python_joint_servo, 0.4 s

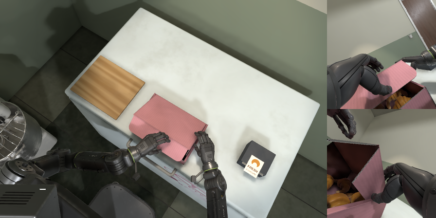R joints 35 53 -60 87 14 24 57, 568 -165 111, 43 69 -59, 55 31 77, 49, tips 14 11 104, 18 73 105, 3 72 105, -10 71 102, -22 71 93. L joints 15 15 -54 125 -26 -54 57, 454 -70 181, 56 -44 -70, -73 13 -67, 50, tips 13 -8 104, 17 -70 106, 3 -70 105, -10 -71 102, -23 -70 93. Torso joints 808. Base. Camera 256 -202 1183, 31 21 -93, 56 -83 0
right.servo_j([0.608, 0.920, -1.049, 1.516, 0.247, 0.427, 0.991])
right.gripper.move(0.049)
right.move_thumb(0.014, 0.011, 0.104)
right.move_index(0.018, 0.073, 0.105)
right.move_middle(0.003, 0.072, 0.105)
right.move_ring(-0.010, 0.071, 0.102)
right.move_little(-0.022, 0.071, 0.093)
left.servo_j([0.261, 0.262, -0.938, 2.185, -0.460, -0.951, 1.002])
left.gripper.move(0.050)
left.move_thumb(0.013, -0.008, 0.104)
left.move_index(0.017, -0.070, 0.106)
left.move_middle(0.003, -0.070, 0.105)
left.move_ring(-0.010, -0.071, 0.102)
left.move_little(-0.023, -0.070, 0.093)
torso.move(0.808)
base.move(0.000, 0.000, 0.000)

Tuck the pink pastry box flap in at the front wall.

right.servo_j([0.607, 0.914, -1.051, 1.506, 0.245, 0.431, 0.989])
right.gripper.move(0.052)
right.move_thumb(0.012, 0.004, 0.104)
right.move_index(0.017, 0.067, 0.105)
right.move_middle(0.003, 0.071, 0.105)
right.move_ring(-0.010, 0.072, 0.102)
right.move_little(-0.023, 0.073, 0.091)
left.servo_j([0.362, 0.173, -0.913, 2.013, -0.315, -0.987, 0.976])
left.move_thumb(0.013, -0.008, 0.105)
left.move_little(-0.023, -0.073, 0.092)
